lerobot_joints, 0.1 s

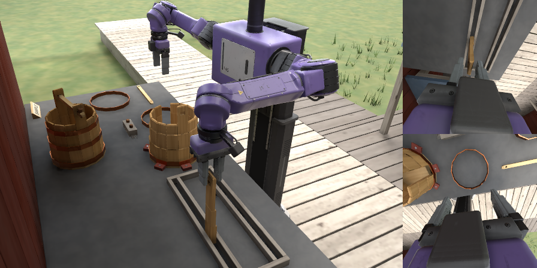R joints 136 77 67 138 -25 -121 111, 330 -249 1053, 0 0 -100, -16 -99 0, 94. L joints 123 54 54 69 -35 -108 -55, 574 443 1032, 0 0 -100, -99 15 0, 30. Torso joints 731. Base. Camera 1002 1007 1595, -49 -70 -52, -82 57 1
{"right_j1.pos": 136.0, "right_j2.pos": 77.0, "right_j3.pos": 67.4, "right_j4.pos": 137.7, "right_j5.pos": -25.5, "right_j6.pos": -121.0, "right_j7.pos": 110.7, "right_grip.pos": 100, "left_j1.pos": 123.2, "left_j2.pos": 53.8, "left_j3.pos": 53.6, "left_j4.pos": 68.8, "left_j5.pos": -34.6, "left_j6.pos": -108.4, "left_j7.pos": -55.3, "left_grip.pos": 32, "t1.pos": 730.5, "forward.pos": 0.0, "left.pos": 0.0, "turn_left.pos": 0.0}

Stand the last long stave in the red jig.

{"right_j1.pos": 136.0, "right_j2.pos": 77.1, "right_j3.pos": 67.4, "right_j4.pos": 137.7, "right_j5.pos": -25.5, "right_j6.pos": -121.0, "right_j7.pos": 110.7, "right_grip.pos": 100, "left_j1.pos": 122.9, "left_j2.pos": 54.1, "left_j3.pos": 53.4, "left_j4.pos": 69.3, "left_j5.pos": -35.3, "left_j6.pos": -107.5, "left_j7.pos": -55.7, "left_grip.pos": 32, "t1.pos": 730.5, "forward.pos": 0.0, "left.pos": 0.0, "turn_left.pos": 0.0}
